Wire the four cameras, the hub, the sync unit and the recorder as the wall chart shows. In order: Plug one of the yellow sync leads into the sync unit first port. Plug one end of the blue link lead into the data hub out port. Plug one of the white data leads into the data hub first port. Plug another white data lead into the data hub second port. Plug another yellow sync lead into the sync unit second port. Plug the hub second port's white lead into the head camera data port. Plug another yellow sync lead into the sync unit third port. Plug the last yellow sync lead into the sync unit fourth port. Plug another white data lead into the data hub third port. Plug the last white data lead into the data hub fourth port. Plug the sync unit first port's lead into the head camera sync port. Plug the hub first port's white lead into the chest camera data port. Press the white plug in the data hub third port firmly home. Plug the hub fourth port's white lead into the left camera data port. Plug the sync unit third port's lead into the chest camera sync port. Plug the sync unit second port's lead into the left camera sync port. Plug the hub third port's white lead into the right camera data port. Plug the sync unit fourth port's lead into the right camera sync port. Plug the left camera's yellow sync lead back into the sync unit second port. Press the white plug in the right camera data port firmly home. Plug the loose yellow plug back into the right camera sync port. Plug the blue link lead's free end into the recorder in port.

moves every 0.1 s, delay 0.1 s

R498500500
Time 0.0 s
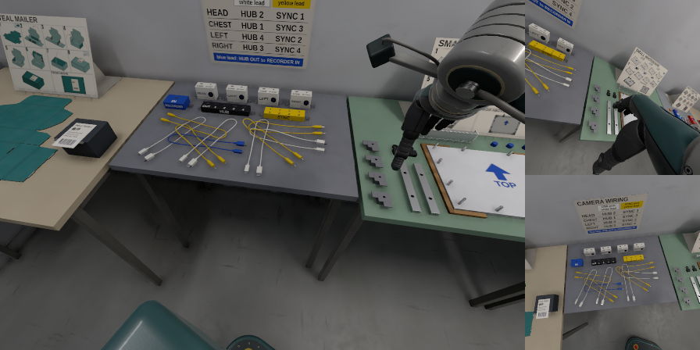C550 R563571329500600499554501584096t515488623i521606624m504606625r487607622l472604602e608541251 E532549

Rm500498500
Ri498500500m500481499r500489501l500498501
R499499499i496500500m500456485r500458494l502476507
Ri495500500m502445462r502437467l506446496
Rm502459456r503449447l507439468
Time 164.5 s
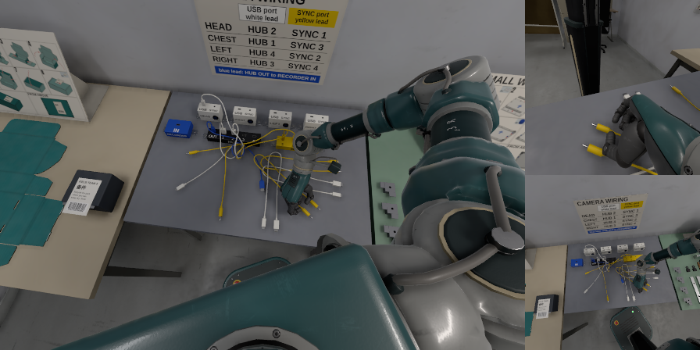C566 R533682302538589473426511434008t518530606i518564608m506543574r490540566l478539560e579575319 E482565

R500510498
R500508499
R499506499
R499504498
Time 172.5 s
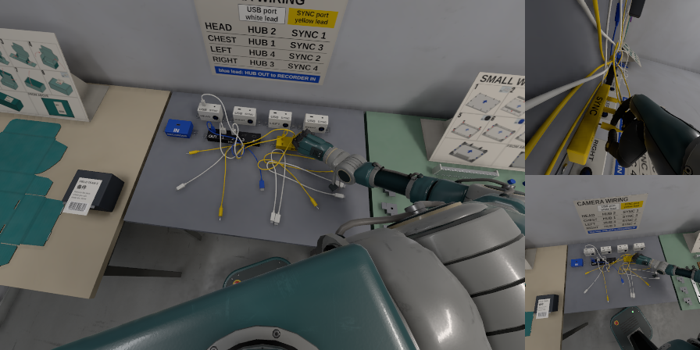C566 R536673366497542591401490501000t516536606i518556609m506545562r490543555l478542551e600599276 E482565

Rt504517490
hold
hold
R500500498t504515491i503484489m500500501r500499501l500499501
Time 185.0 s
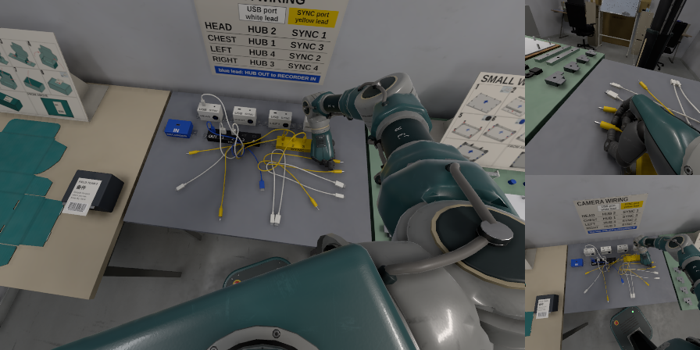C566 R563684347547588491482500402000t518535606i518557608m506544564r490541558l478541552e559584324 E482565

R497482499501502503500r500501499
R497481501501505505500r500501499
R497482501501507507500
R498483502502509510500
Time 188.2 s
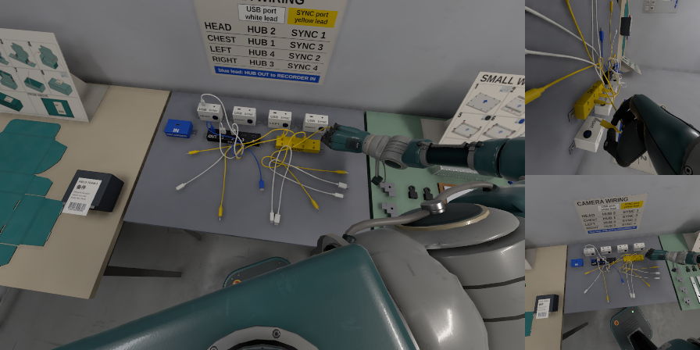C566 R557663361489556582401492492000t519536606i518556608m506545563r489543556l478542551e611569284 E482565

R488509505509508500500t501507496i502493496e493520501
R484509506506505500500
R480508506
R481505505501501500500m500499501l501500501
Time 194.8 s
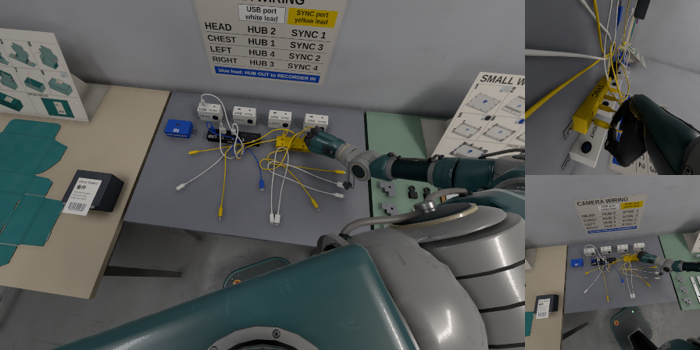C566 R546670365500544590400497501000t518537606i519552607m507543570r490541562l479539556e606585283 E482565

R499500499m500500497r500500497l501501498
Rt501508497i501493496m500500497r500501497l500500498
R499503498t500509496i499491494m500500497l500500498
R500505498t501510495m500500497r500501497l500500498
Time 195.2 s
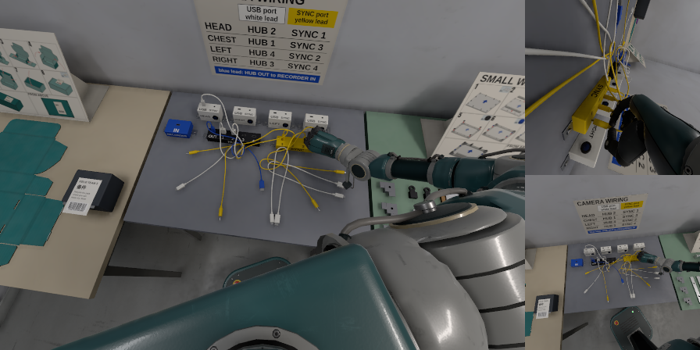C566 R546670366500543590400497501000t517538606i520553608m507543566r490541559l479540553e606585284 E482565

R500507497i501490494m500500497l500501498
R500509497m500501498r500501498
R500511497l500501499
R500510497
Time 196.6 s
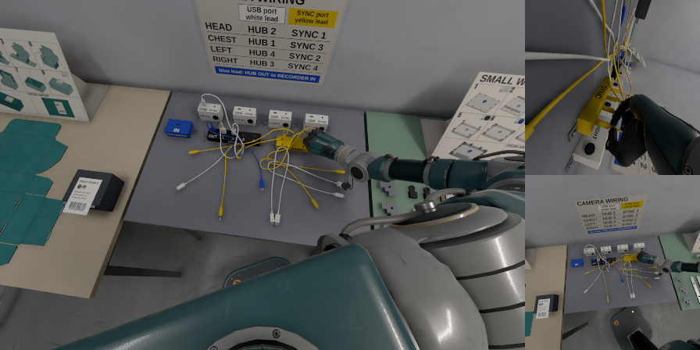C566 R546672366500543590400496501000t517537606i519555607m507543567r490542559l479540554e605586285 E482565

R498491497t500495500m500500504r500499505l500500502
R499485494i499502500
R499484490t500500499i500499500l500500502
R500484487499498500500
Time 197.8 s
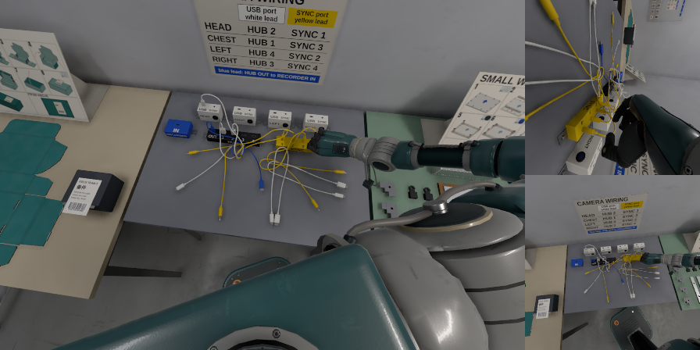C566 R547662354484565574402497481011t518528606i518566608m507543574r490540566l478539559e611565285 E482565

R504499489485487495500
R504501489485488494500
R504503489485488494500
R503504489485488493500
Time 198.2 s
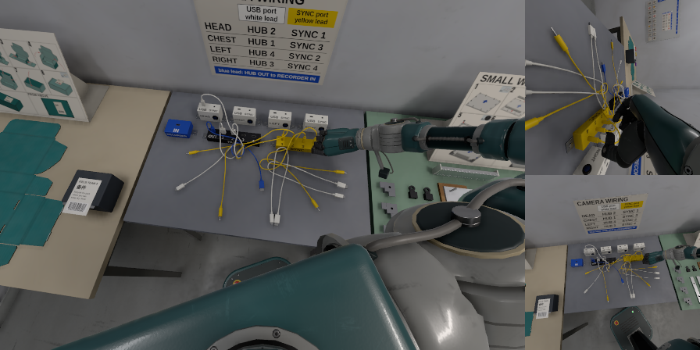C566 R548662349477580556406498465011t518528606i518566608m507543574r490540566l478539559e610562289 E482565

R503504489485488493500
R503504489486488492500
R503504489486488492500
R503504489487488491500
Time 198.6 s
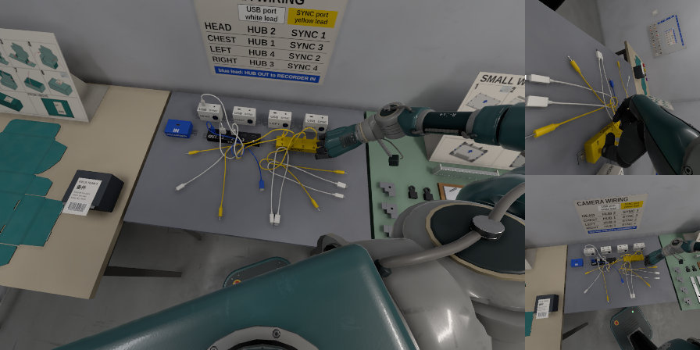C566 R550664345477590537413498451011t518528606i518566608m507543574r490540566l478539559e608562292 E482565

R503504489487488490500
R503504490488488490500
R502503490488488490500
R503503489489488489500
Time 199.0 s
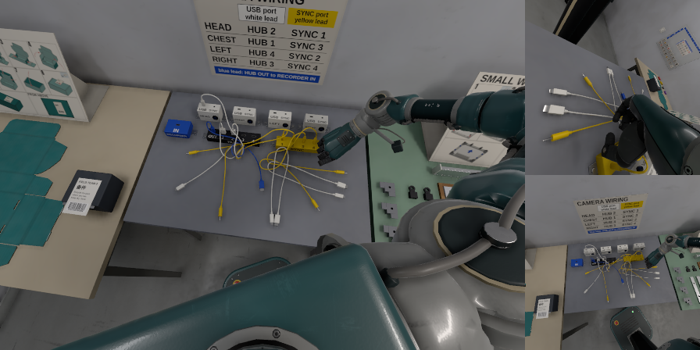C566 R552667340486598514424499436011t518528606i518566608m507543574r490540566l478539559e602564301 E482565

R503504489489488488500
R503504489490488488500e482502520
R502504489490488488500
R503504489491488488500
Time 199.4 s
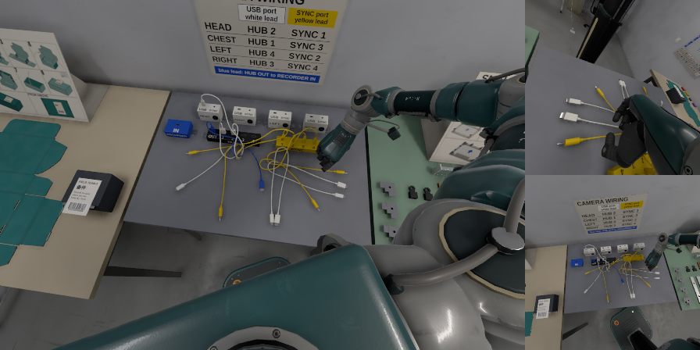C566 R554668335499600500434499425011t518528606i518566608m507543574r490540566l478539559e597565306 E482565

R503504489491488487500
R503503489492488486500
R502503488493488486500
R503504489494489486500
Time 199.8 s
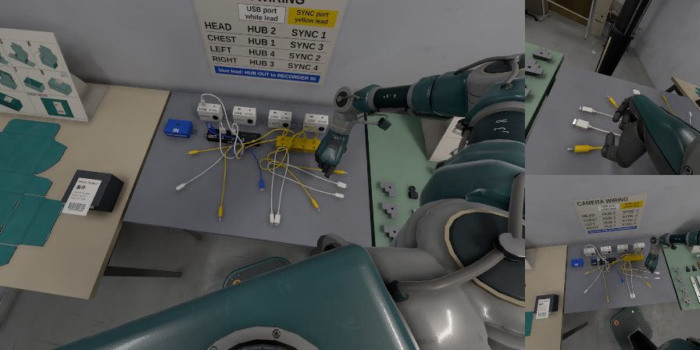C566 R557670330520597488450500414011t518528606i518566608m507543574r490540566l478539559e588566315 E482565

R503506489494489487500
R503508491495491489500
R503511492496492491500
R503512494498495493500
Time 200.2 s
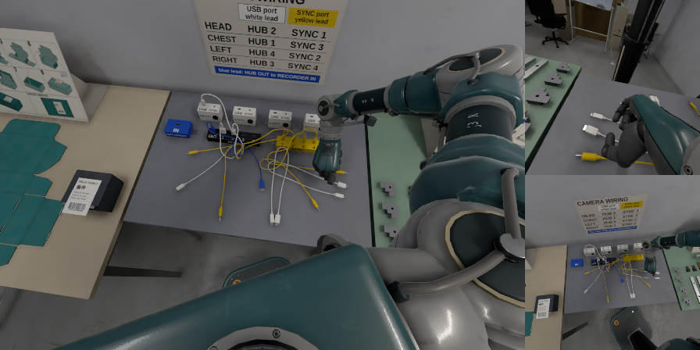C566 R559672327537592484462500408011t518528606i518566608m507543574r490540566l478539559e582569319 E482565

R502512495499497496500
R500509497500498498500
R500506497
R499503498500500500500
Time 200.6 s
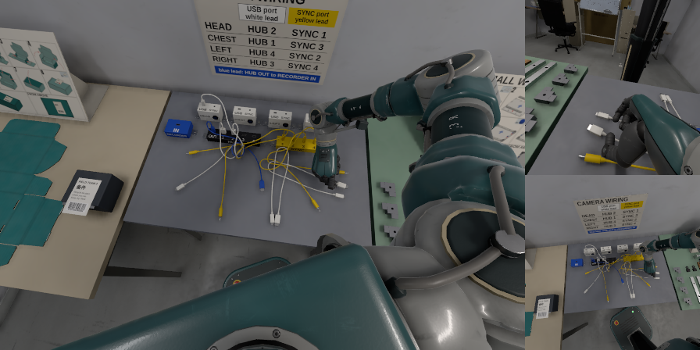C566 R560677325544589485467500406011t518528606i518566608m507543574r490540566l478539559e577572320 E482565

hold
hold
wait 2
R504502498500501500500
R508505498500503500500
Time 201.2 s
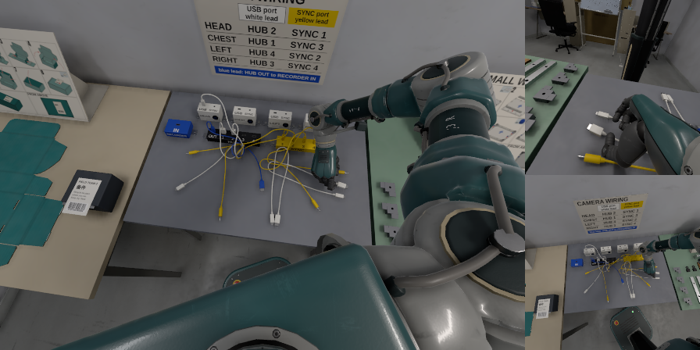C566 R560678325544589485467500406011t518528606i518566608m507543574r490540566l478539559e577573320 E482565

R512509497500504500500
R513512496501504501500
R510513496
R505511498
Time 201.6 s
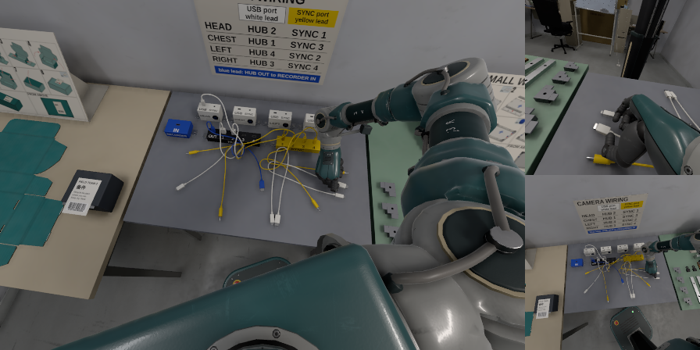C566 R564681324543589483462500407011t518528606i518566608m507543574r490540566l478539559e578575319 E482565

R501509499
R499508499
R499506498
R501506498t498502501i500497500
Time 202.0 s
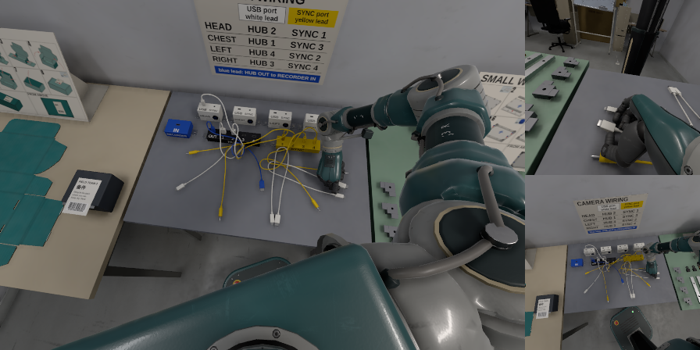C566 R566685325542589483462501408011t520528606i518565608m507543574r490540566l478539559e577578319 E482565

R502506499499500500500t497505500i500495500
hold
Ri501495500
Rt498498500i500499499
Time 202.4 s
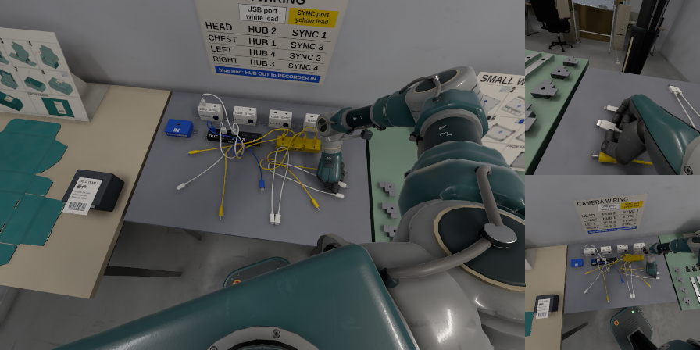C566 R566686325542589483462501408005t518533606i518562608m507543574r490540566l478539559e577579319 E482565

R499500498t501501499i501497499m500500498r500500498l501500499
Rt501505497i501494497m500500497r500500497l501500497
Rt501506497i501494497m500500497
Rt500505499i500495499m500500497r500500497l501500497
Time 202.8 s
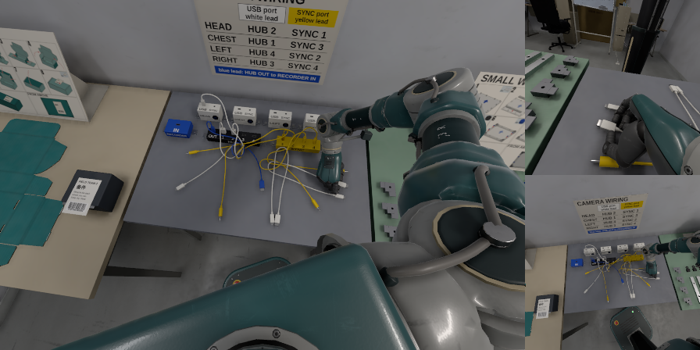C566 R566686324542589483462500408005t518532605i518561607m507543573r490540565l479539558e576579319 E482565

Rt500504499i500496499m500500497r500500497l501501498
Rt500503499m500500497r500500497l500501498
Rt501504498m500500497r500500497l500500498
Rt501505498i501495498m500500497r500500497l500500498
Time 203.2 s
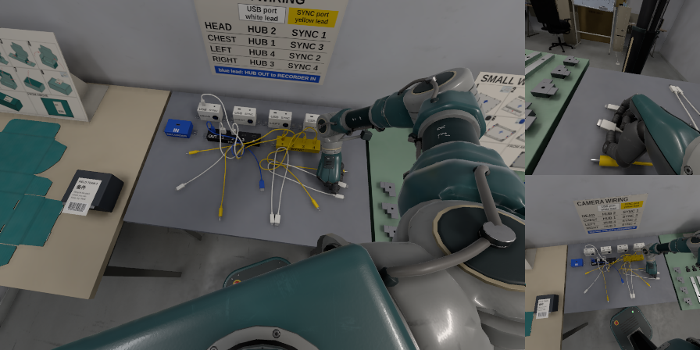C566 R566686324542589482462500408005t518532606i518561608m507543569r490540561l479540555e576579319 E482565

Rt501507497i501493497m500500497l500501498
R500498499t501512494i502488494r500501498
R499496499t502516492i503485492m500501498
R499491499t502514493i503486493m500501498l500501499
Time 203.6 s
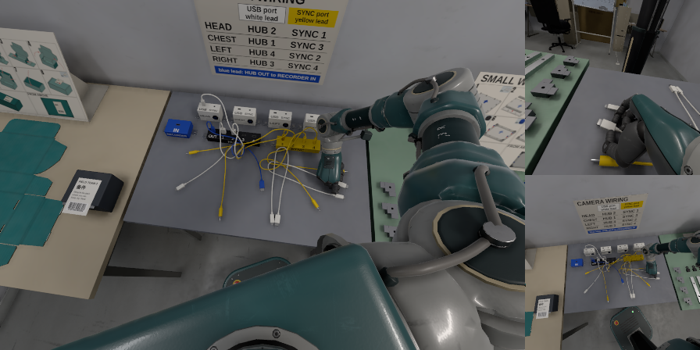C566 R566686324542589482462500408004t519533606i518560608m507543565r490540558l479541552e576579319 E482565

R498486500t501511495i502490495m500501498r499501499
R495482501501502502500t500508496i500492496m500501498l500501499
R492481501501503504500i499492496r500501499
R488481503502506506500r500501499
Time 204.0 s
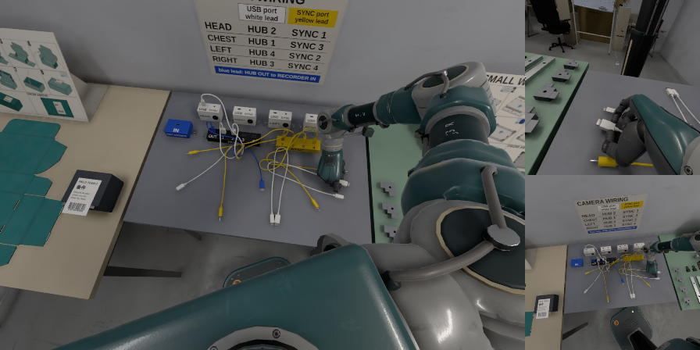C566 R564681325540590483460500408005t520532606i518560608m507545563r490541557l478542551e581574318 E482565

R485483505503508508500i501493497
R482484507505510511500
R480486507506512513500
R479487507507513513500
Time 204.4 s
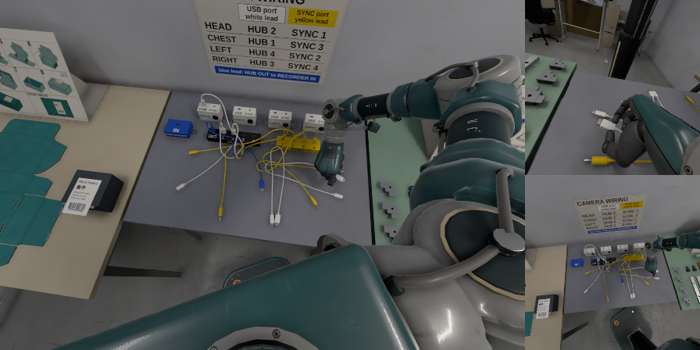C566 R558674327527595484450499413005t520533606i518560608m507545562r490542556l478542551e587569315 E482565

R478488507508513513500
R478489507508513513500e515492489
R478490507509513513500t501509496i502492496r500501499
R479491507510513512500t501511495i502490495
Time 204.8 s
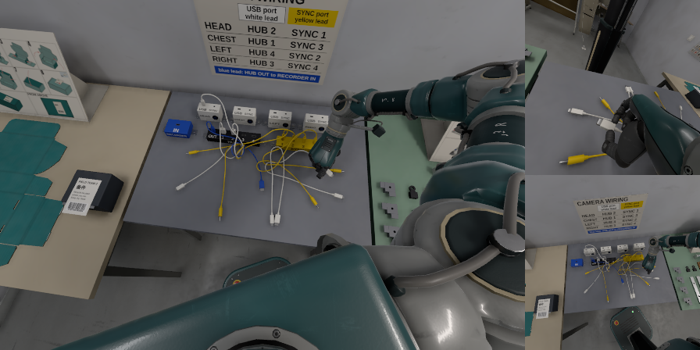C566 R548670331506599491435497424005t520533606i518560608m507545562r490542556l478542551e593566310 E482565

R479493506510513512500t501508496i501493496
R479494506510513511500t501510495i501491495
R479494507511513511500t501512494i502489494
R479495507511513510500t501513493i503488494
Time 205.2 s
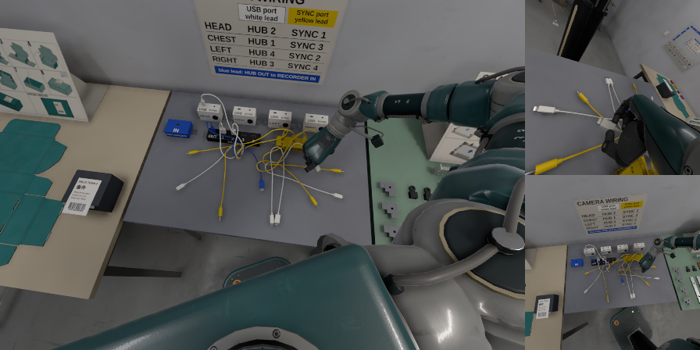C566 R539667335490599506422496437005t520533606i518560608m507545562r490543556l478542551e599565305 E482565

R479495506512513510500t501515492i503487493
R479495506512513509500t501517491i503485491
R479495506512513509500t501517490i501484490
R478494506513513508500
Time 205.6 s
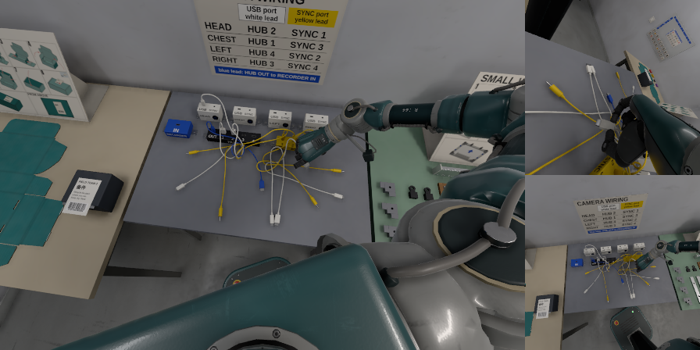C566 R530665339480595525413495452005t520533606i518560608m507545562r490543556l478542551e602566300 E482565

R478495506514513508500i503484491
R478495506514513507500
R479495506514513506500
R478495506514513506500
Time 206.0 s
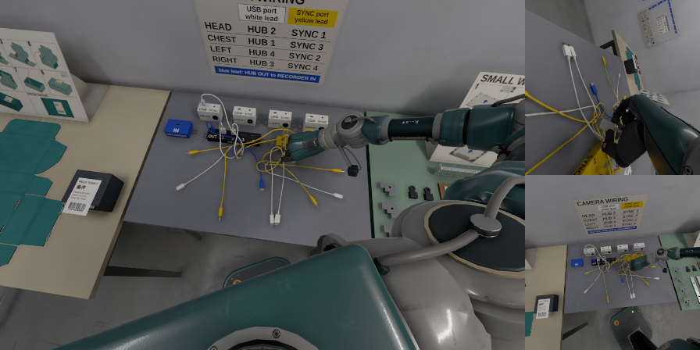C566 R522664343478587543406493466005t520533606i520560608m507545562r490543556l478542551e604568297 E482565

R478497505514513505500
R479498505514513504500t502517490i500484489
R479499506514514504500
R479501506515514503500
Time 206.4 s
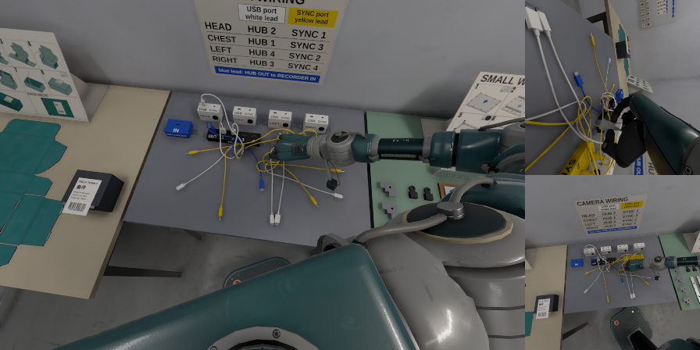C566 R514662346482576563402492482005t520533606i521560608m507545562r490543556l478542551e604578291 E482565

R478502506515514502500
R478502508515514502500
R478502510515513502500
R479503515513512501500
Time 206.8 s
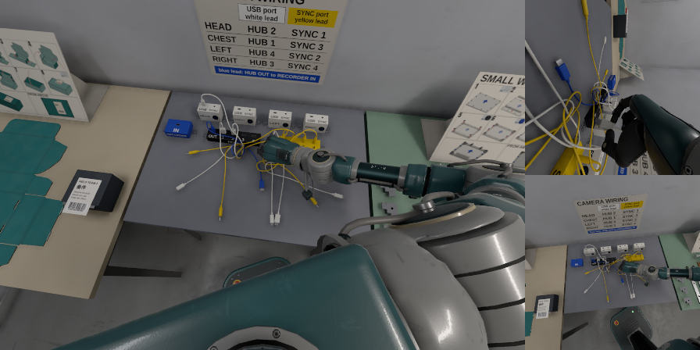C566 R505663351495559581401490502005t520533606i521560608m507545562r490543556l478542551e596602280 E482565

R479503522510510500500e471530498
R479504529507506500500t503516491i501485491e470522509
R478506533504503500500t502514492i500486492
R478508532502502500500t502512494i501490495
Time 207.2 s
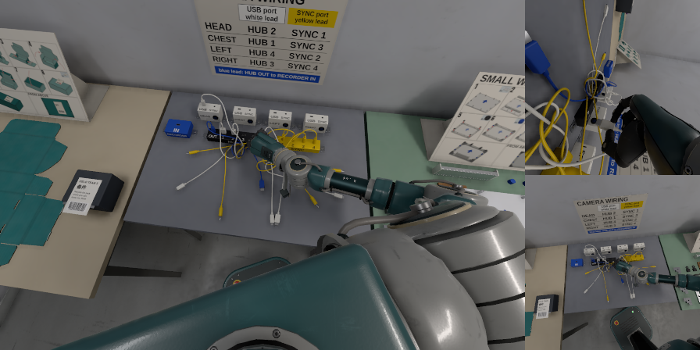C566 R497664362505548588401489512005t522533606i518560608m507545562r490543556l478542551e584612282 E482565

R477509527t501513493i502489494
R477509518t501515492i503487493
R478507511t498517491i504483490
R481504506t498516491i503484490
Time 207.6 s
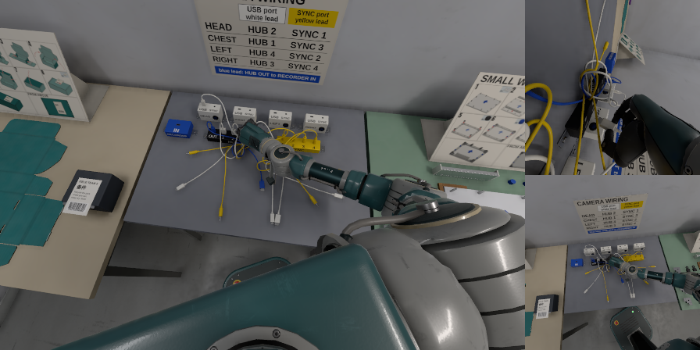C566 R488668372507547588402489513005t522533606i519560608m507545562r490543556l478542551e573617286 E482565

R485502503t497512494i501488493
R490500501t498508496i502491495
R494500500
hold
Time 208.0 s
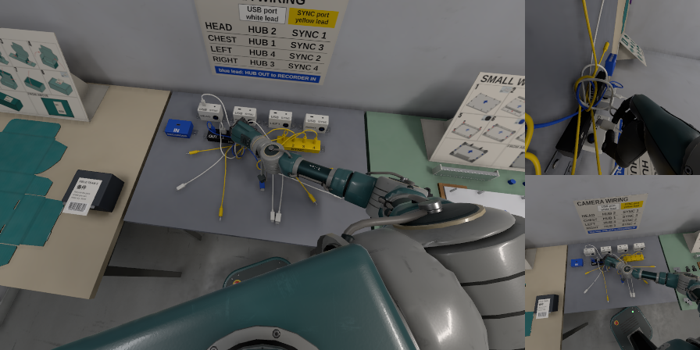C566 R483669374506547588402489513005t519533607i518560608m507545562r490543556l478542551e569619288 E482565

hold
hold
hold
hold
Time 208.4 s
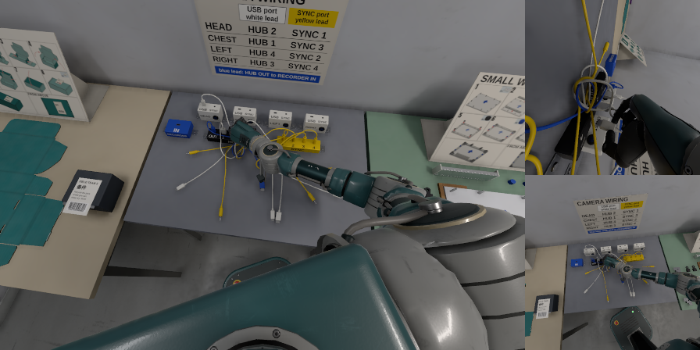C566 R483670374506547588402489513005t519532607i518560608m507545562r490543556l478542551e569619288 E482565

R499500499
R500502498
R500505498
R500507498
R499508498
